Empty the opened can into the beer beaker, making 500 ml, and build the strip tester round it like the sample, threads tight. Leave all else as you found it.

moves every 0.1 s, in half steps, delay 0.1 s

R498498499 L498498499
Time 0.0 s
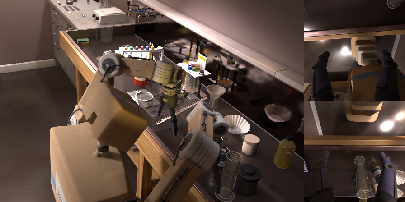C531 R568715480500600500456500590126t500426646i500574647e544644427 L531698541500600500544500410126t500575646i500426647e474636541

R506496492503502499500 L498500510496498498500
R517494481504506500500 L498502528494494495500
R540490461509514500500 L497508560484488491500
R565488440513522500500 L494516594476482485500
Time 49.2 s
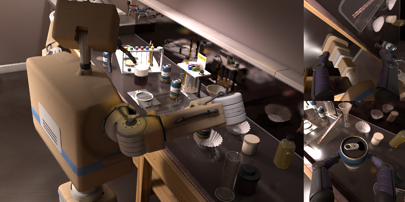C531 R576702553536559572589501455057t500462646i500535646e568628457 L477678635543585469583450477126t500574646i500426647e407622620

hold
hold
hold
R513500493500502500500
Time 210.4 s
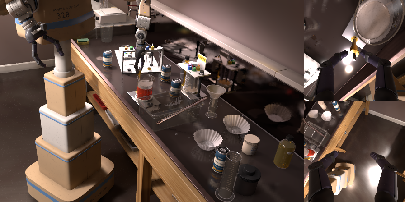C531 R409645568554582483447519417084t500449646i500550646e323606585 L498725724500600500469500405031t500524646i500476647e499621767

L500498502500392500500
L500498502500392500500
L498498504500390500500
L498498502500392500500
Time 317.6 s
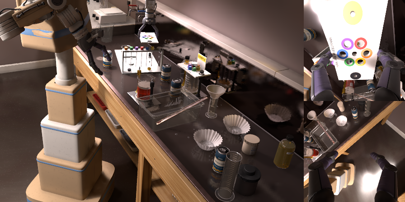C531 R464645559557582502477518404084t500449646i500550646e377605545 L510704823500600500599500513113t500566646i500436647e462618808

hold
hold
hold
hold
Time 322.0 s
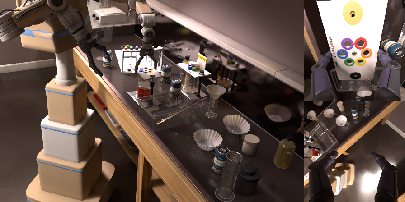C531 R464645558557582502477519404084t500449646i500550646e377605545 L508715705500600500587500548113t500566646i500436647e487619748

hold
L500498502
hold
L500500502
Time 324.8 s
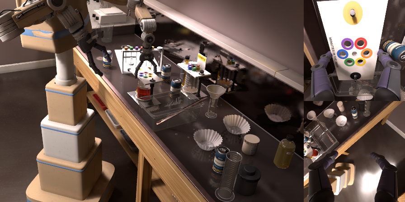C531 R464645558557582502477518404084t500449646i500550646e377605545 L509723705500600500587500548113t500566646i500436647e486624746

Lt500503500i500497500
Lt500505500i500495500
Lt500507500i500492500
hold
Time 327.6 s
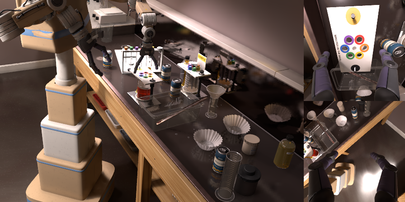C531 R464645558557582502477519404084t500449646i500550646e377605545 L509714705500600500587500549126t500574646i500426647e487619748

L515472576489490512500t500489499i500510499
L520462606484484515500t500493500i500509499
L522458623480482514500t500494500i500510500
L522454629476480513500t500495500i500511500
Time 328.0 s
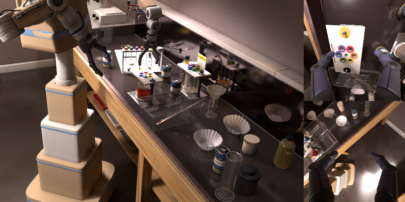C531 R464645558557582502477519404084t500449646i500550646e377605545 L512708722492599491582512556102t500559646i500441647e486616764

L521452628473480508500t500494500i500512500e461480610
L519450628473478502500t500494500i500511498e452478606
L515452627474480496500t500493500i500511494
L513452626475480492500t500493500i500512488
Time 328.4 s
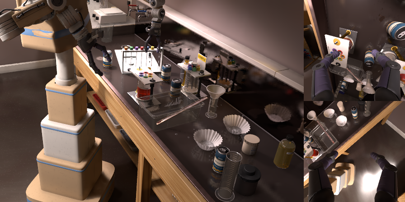C531 R464645559557582502477518404084t500449646i500550646e377605545 L517697752492594468571528564078t500551646i500457645e475611794

L508452628476480488500t500492498i500512486
L505450625479482483500t500492495i500511489
L500452621484482480500t500492492i500510494
L496456610488484481500t500491489i500503498
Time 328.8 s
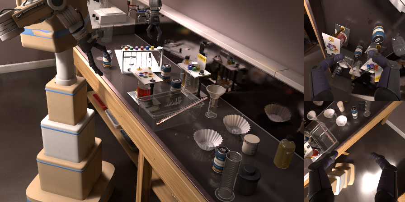C531 R464645559557582502477518404084t500449646i500550646e377605545 L520687778509588454566530569053t500541642i500471631e460610810

L494468585492488484500t500489489i500505500
L496478552495492488500t500490492i500503500
L498488524t500493496
Lt500495498
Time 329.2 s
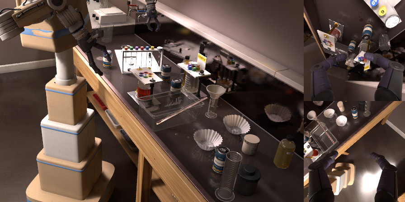C531 R464645559557582502477518404084t500449646i500550646e377605545 L519682791519585450564528572038t500530631i500475631e453610815

Lt500501502i500503499
Lt500498501i500513495
Lt500497500i500500501
Li500497501
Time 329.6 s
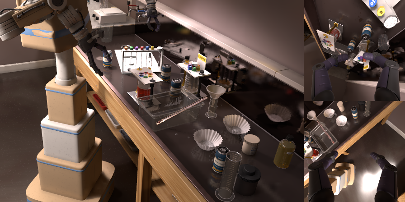C531 R465645559557582502477518404084t500449646i500550646e377605545 L520682792519585450563528572029t500527632i500482628e453610815

L497498497
L495496495
L497496495
hold
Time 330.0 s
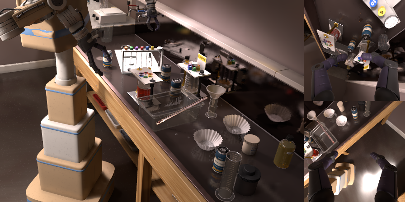C531 R465645559557582502477518404084t500449646i500550646e377605545 L519682791519585451563528572032t500524631i500476630e453610815

hold
hold
R496500499e506506499 L496500499e502502499
R496510499e506518499 L496510499e502518499
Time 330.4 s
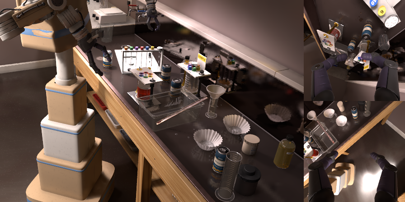C531 R464645559557582502477518404084t500449646i500550646e377605545 L519682791519585451563528572032t500524630i500476631e453610815

R498526500e506532499 L496524499e505538497
R498540500e504542499 L496538499e507552496
R498546500e500540500 L498546500e507550496
R496548499e500542500 L496548499e505550497
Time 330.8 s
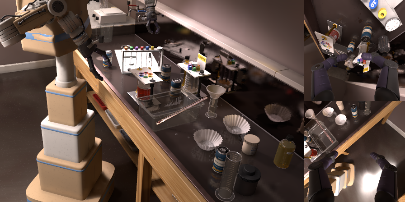C531 R465652559557582502477518404084t500449646i500550646e378611545 L519689791519585451563528572032t500524630i500476631e453617815

R496540499e502542500 L496540499e505550497
R496538501e502540500 L496536501e505546497
R496536501e504540501 L498536500e505546497
R498538500e504542499 L498538500e505550497
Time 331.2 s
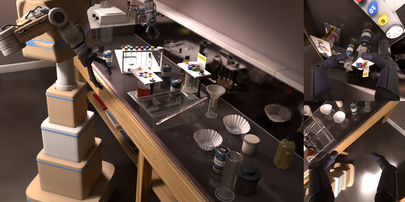C531 R464661559557582502477518404084t500449646i500550646e377619545 L519698791519585451563528572032t500524630i500476631e453627815

R498542500e504544499 L496540499e505552497
R498542500e504544499 L497540497e505550497
R496536499e504540501 L498536500e505546495
R496530499e506538499 L498530500e507546496
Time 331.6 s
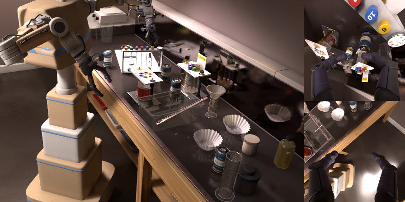C531 R465670559557582502477518404084t500449646i500550646e377629545 L519707791519585451563528572032t500524630i500476631e453638815

R496520499e508530500 L496518499e505540495
hold
hold
hold
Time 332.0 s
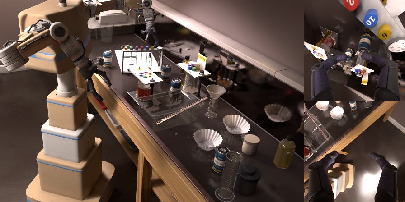C531 R464674559557582502477518404084t500449646i500550646e378635545 L519711791519585450563528572032t500524630i500476631e454645814

hold
hold
L494494515501498496500
L492490535502496492500
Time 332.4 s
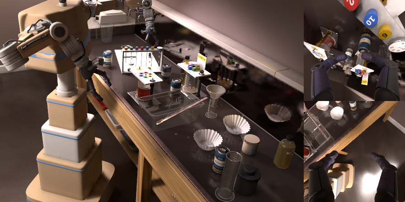C531 R464674559557582502477518404084t500449646i500550646e378634545 L519711791520585451563528572032t500524630i500476631e454645814

L486484567501494486500
L479482594502492482500
L469486612509490481500
L462494616516492483500
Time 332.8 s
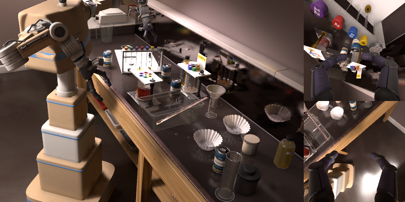C531 R464674559557582502477518404084t500449646i500550646e378635545 L516708811533583455562517577032t500524630i500476631e444642820

R498498500 L454508612522496487500
L450524605528498494500
L444542596532504504500
L438556586535510510500
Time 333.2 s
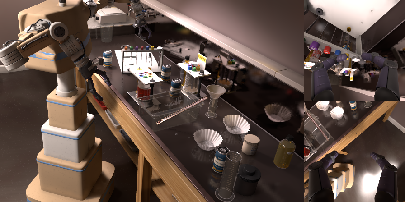C531 R464674559557582502477518404084t500449646i500550646e378634545 L507712832537587469561502579032t500524630i500476631e437639823

L436564577537514515500
L434568570540518520500
L428570567540524522500
L425572564539528526500
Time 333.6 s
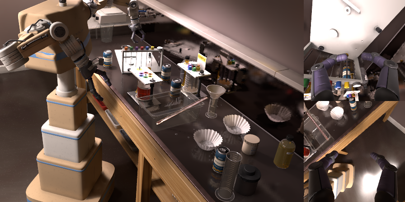C531 R464674559557582502477518404084t500449646i500550646e378634545 L493727849524597490571490570032t500524630i500476631e436640823

L421570561539530528500
L420568559539534528500
L416566558536538529500
L415564554536540531500
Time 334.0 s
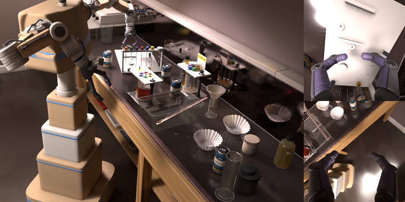C531 R464674559557582502477518404084t500449646i500550646e378634545 L476742863505599514588489547032t500524630i500476631e437643823

L427558546530534528500
L443554533522526522500
L467542517514516512500
L487526503505506503500
